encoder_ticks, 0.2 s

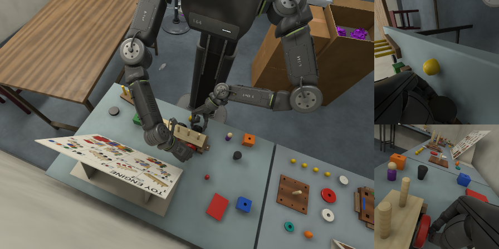R joints 61 5 -90 47 114 -51 -46, 508 76 33, -33 9 -94, 26 97 0, 0, tips 11 35 104, 16 43 106, 6 37 57, -8 35 51, -18 33 46. L joints 52 41 -111 121 -13 -57 2, 386 74 30, 78 21 -59, 1 94 34, 27, tips 13 -11 105, 12 -64 105, 5 -38 53, -8 -36 47, -18 -35 43. Torso joints 796. Base. Camera 776 129 801, -44 -12 -89, -37 93 6
2746,2107,1029,2580,3340,1469,1523,0,11,35,104,16,43,106,6,37,57,-8,35,51,-18,33,46,2635,2519,787,3424,1899,1404,2074,27,13,-11,105,12,-64,105,5,-38,53,-8,-36,47,-18,-35,43,796,0,0,2048

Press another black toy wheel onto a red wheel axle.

2748,2121,1021,2618,3330,1483,1549,0,12,37,102,17,41,105,5,37,57,-8,35,51,-18,33,46,2643,2521,790,3427,1916,1401,2070,12,13,-19,104,13,-55,104,5,-38,53,-8,-36,47,-18,-35,43,796,0,0,2048
